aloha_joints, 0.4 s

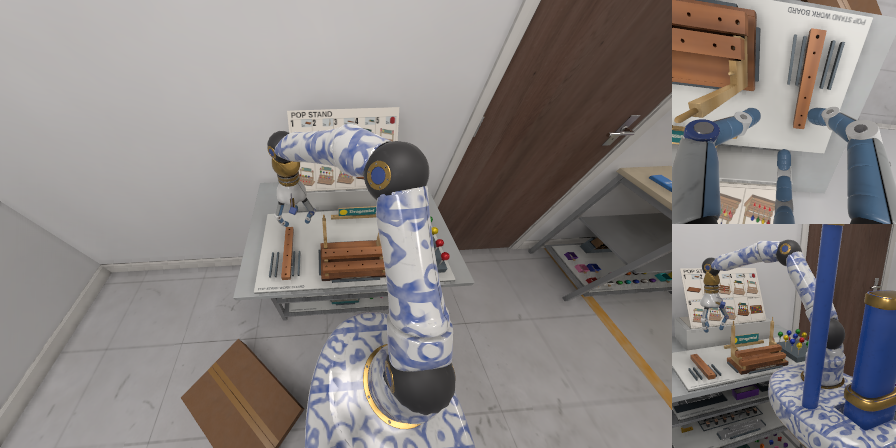R joints -3 39 38 81 -23 70 -23, 520 243 185, -3 0 -100, 39 92 -1, 62, tips 0 -39 147, 33 20 147, -34 20 147. Torso joints 518. Base. Camera 17 146 738, 64 -4 -77, -7 -100 0
[-0.051, 0.676, 0.671, 1.413, -0.406, 1.220, -0.410, 0.43, 0.000, -0.039, 0.147, 0.033, 0.020, 0.147, -0.034, 0.020, 0.147, 0.518, 0.000, 0.000, 0.000]

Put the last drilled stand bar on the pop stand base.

[-0.172, 0.897, 0.660, 1.303, -0.549, 1.125, -0.613, 0.44, 0.000, -0.039, 0.147, 0.033, 0.020, 0.147, -0.034, 0.019, 0.147, 0.518, 0.000, 0.000, 0.000]
